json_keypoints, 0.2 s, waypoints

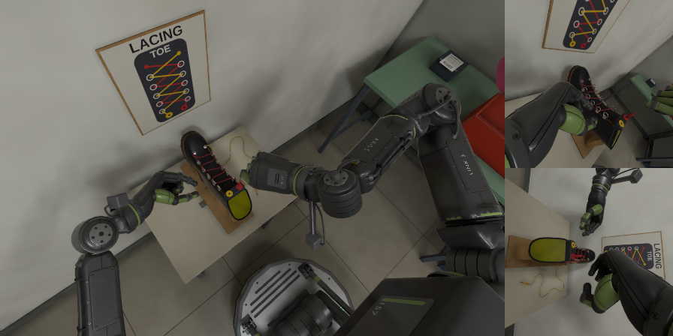R 454 -61 260, 46 -37 -81, 65 76 2, 7, tips 18 31 107, 18 63 108, 6 44 74, -10 40 66, -21 39 59. L 532 89 208, -45 -79 -42, -89 42 17, 6, tips 15 -32 124, 16 -62 125, 7 -43 74, -10 -40 66, -22 -39 60. Base. Camera 314 154 800, 27 -34 -90, -62 -78 11
{"right": {"points": [399.7, -16.6, 356.9, 445.6, -71.5, 259.7, 463.4, -50.9, 260.3], "thumb": [17.6, 31.0, 106.6], "index": [17.8, 62.7, 108.0], "middle": [6.5, 43.9, 73.8], "ring": [-10.0, 40.3, 66.0], "little": [-21.3, 39.4, 59.1]}, "left": {"points": [586.5, 183.1, 258.2, 520.6, 94.2, 210.1, 543.4, 83.3, 205.7], "thumb": [15.2, -32.2, 123.8], "index": [15.7, -62.4, 125.5], "middle": [6.5, -43.3, 74.3], "ring": [-9.8, -40.4, 66.3], "little": [-21.6, -39.3, 59.9]}, "base": [0.0, 0.0, 0.000]}

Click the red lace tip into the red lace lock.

{"right": {"points": [413.2, -29.9, 363.4, 445.3, -80.7, 258.6, 465.4, -61.9, 259.3], "index": [17.3, 62.8, 107.6], "middle": [6.5, 44.1, 73.1], "ring": [-10.0, 40.6, 65.8], "little": [-21.0, 39.3, 59.2]}, "left": {"points": [583.2, 177.0, 267.2, 519.3, 89.6, 213.9, 542.4, 78.8, 210.1], "thumb": [14.9, -31.8, 123.8], "index": [16.1, -62.5, 125.4], "middle": [6.1, -43.3, 74.2], "ring": [-9.8, -40.4, 65.9], "little": [-21.3, -39.5, 59.6]}}
